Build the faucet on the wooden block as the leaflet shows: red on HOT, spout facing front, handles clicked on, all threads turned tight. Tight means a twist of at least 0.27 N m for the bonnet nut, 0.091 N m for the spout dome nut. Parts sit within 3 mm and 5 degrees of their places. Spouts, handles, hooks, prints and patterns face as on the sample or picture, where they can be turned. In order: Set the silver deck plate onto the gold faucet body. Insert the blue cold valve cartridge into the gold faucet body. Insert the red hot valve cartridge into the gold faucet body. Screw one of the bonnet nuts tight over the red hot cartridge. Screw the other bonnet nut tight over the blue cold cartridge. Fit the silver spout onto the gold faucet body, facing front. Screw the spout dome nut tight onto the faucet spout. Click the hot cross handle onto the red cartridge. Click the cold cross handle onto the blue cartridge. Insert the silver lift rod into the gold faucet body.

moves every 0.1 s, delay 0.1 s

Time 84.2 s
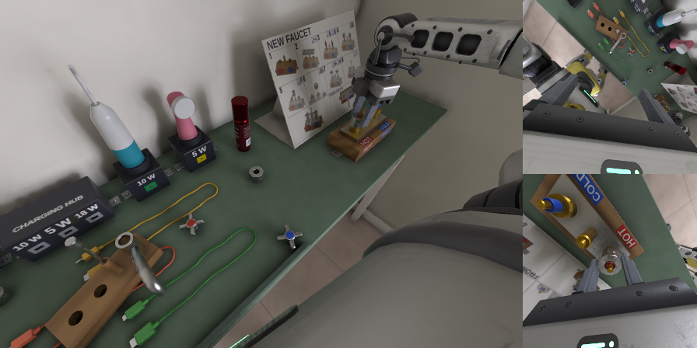C550 R567594379500600501505501400039e599528315 L456489270500600500528500596110e413468224 E470550

R499500500500557500500
R500500500500553500500
R500500500500533500500
R500500500500513500500
hold
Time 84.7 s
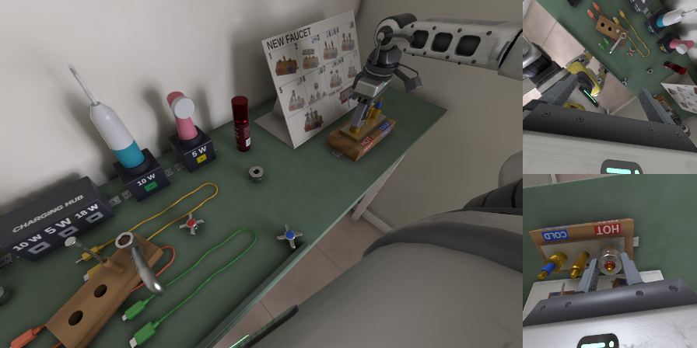C550 R567594379500600501431501428039e599528315 L456489270500600500528500596110e413468224 E470550

hold
R499500500500479500510
R499500500500458500500
R500500500500449500500
R501500500500449500500
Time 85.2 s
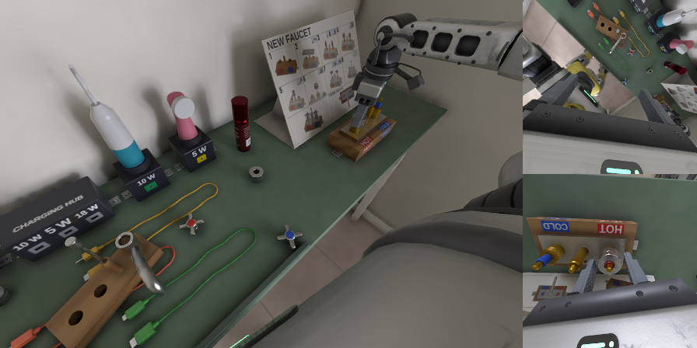C550 R567594379500600501472501404049e599529315 L456489270500600500528500596110e413468223 E470550

R501500500500449500500
R500500500500449500500
R500500500500449500500
R500500500500449500500
R500500500500449500500e498498501
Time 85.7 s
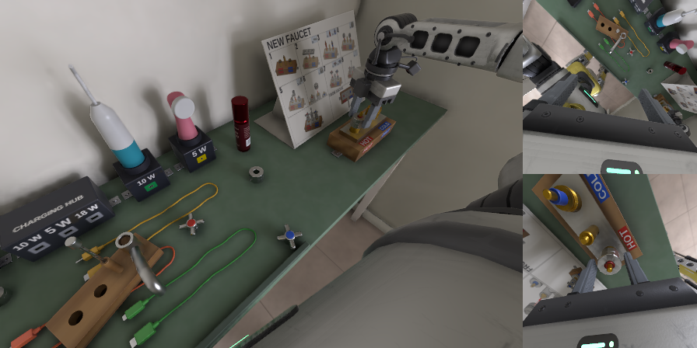C550 R567594379500600500553500415049e599529314 L456489270500600500528500596110e413468223 E470550

R500500500500449500500
R500500500500449500500
R500501500500449500500
R500500500500449500500
R500500501500449500500
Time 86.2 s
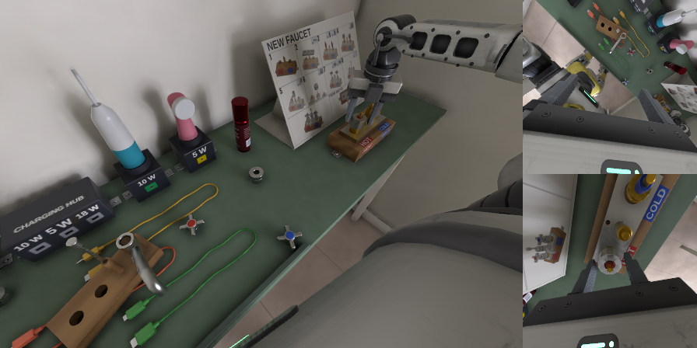C550 R567595379500600500600500503049e599530315 L456489270500600500528500596110e413468223 E470550

R500500500500449500500
R500500500500449500500
R500500500500449501500e500497500 Le500501500
R500500500500449501500
R500499500500449500500
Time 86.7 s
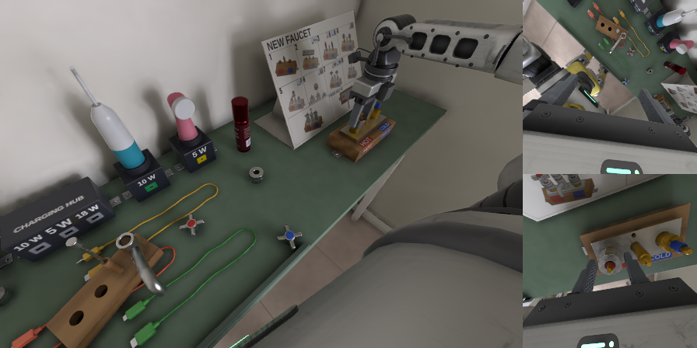C550 R567595379500600500564500577049e599529315 L456489270500600500528500596110e413468223 E470550

R500500499500456500500
R500500500500493500500
R500500500500532500460
R500500500500552500460
R500501500500557500460
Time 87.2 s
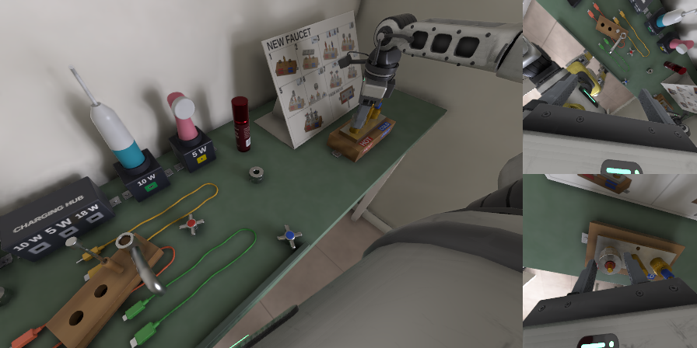C550 R567595379500600501554500584038e599529314 L456489270500600500528500596110e413468224 E470550

R500501500500557500500
R500501500500557500500
R500501500500557500500e499497501 Le500501500
R500501500500557500500
R500501500500556500500
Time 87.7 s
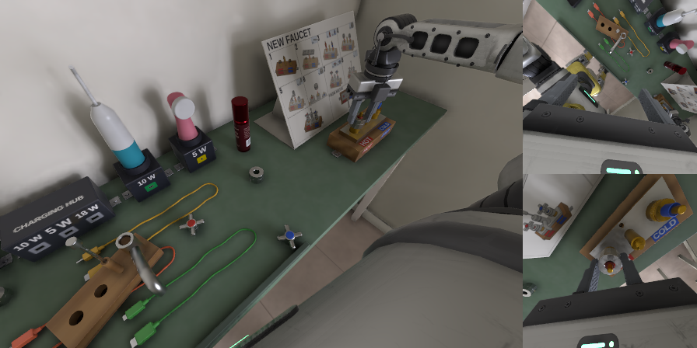C550 R567594379500600501599500485038e599529315 L456489270500600500528500596110e413468224 E470550

R500501500500556500500
R500501500500557500500
R500501500500557500500
R500501500500557500500
R500501500500557500500
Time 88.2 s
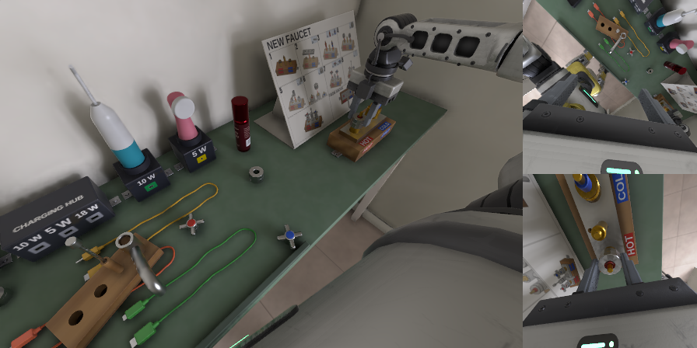C550 R567595379500600501546501411038e599529315 L456489270500600500528500596110e413468224 E470550

R500500500500557500500e499498500
R500500500500556500500
R500500500500556500500
R500500500500553500500
R500500500500534500500
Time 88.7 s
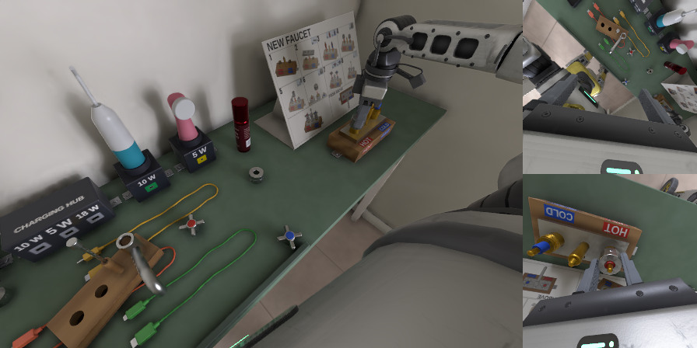C550 R567595379500600501448501415038e599530315 L456490270500600500528500596110e412468224 E470550

R500500500500513500500
hold
hold
R500500500500476500511
R500500500500453500500
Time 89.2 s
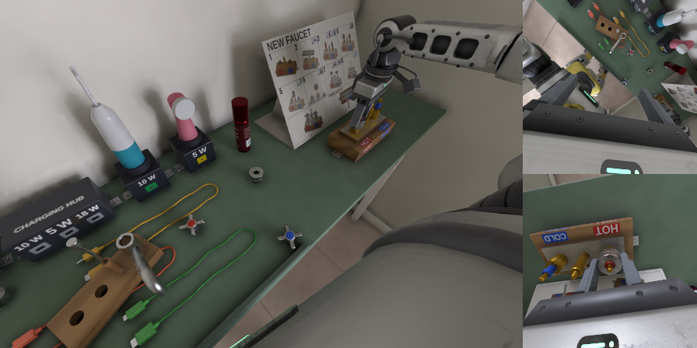C550 R567595379500600501434501425038e599530315 L456490270500600500528500596110e412468224 E470550

R500500500500444500500
R500500500500444500500e499497501 Le500501500
R500500500500444500500
R499499500500443500500
R500500500499443500500
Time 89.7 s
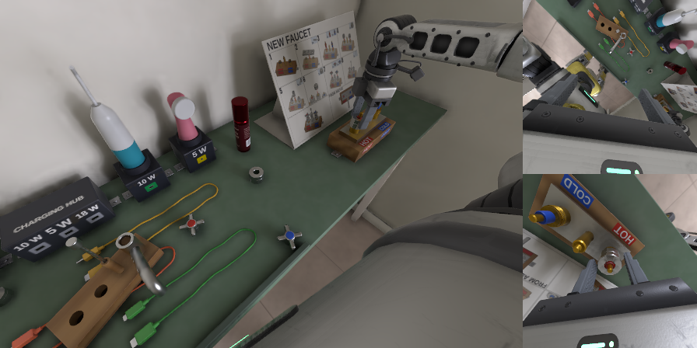C550 R567595379500600501539500408049e599529315 L456489270500600500528500596110e413468224 E470550

R500501500500443500500
R500500500500444500500
R500500500500444500500
R500500500500443500500
R500500500500443501500
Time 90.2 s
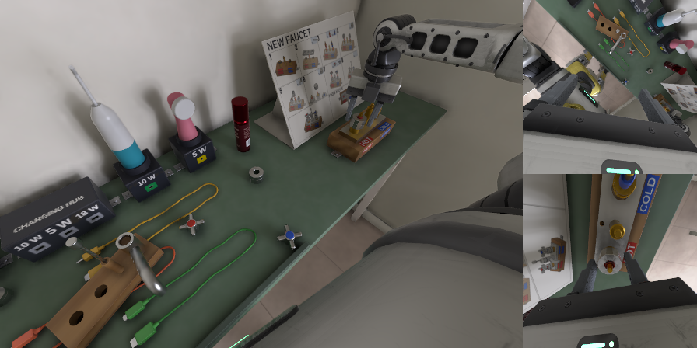C550 R567595379500600500597500477049e599530315 L456489270500600500528500596110e412468224 E470550

R500500500500443500500e500497500 Le500501500
R500500500500444500500
R500500500500444500500
R501500500500451500500
R500500500500489500500
